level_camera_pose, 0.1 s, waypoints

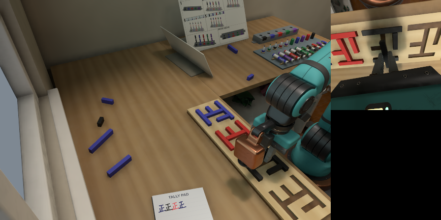R 289 571 450, 0 100 0, 56 0 -83, 13. Base. Camera 644, 0 66 75, 100 1 0
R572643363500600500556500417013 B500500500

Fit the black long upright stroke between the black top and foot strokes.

R574646365500600500546500411000 B500499501
